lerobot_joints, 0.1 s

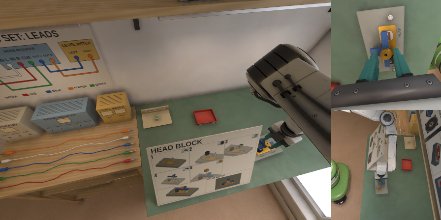R joints 13 83 127 77 -90 -53 170, 642 -368 77, 0 0 -100, -99 -14 0, 34. Torso joints 589. Base. Camera 514 178 682, 58 -14 -80, -24 -97 0
{"j1.pos": 12.6, "j2.pos": 82.8, "j3.pos": 126.9, "j4.pos": 77.5, "j5.pos": -90.5, "j6.pos": -52.6, "j7.pos": 169.6, "grip.pos": 36, "t1.pos": 589.5, "forward.pos": 0.0, "left.pos": 0.0, "turn_left.pos": 0.0}

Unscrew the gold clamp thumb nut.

{"j1.pos": 13.0, "j2.pos": 81.8, "j3.pos": 127.3, "j4.pos": 76.5, "j5.pos": -90.1, "j6.pos": -52.0, "j7.pos": 169.7, "grip.pos": 36, "t1.pos": 588.2, "forward.pos": 0.0, "left.pos": 0.0, "turn_left.pos": 0.0}
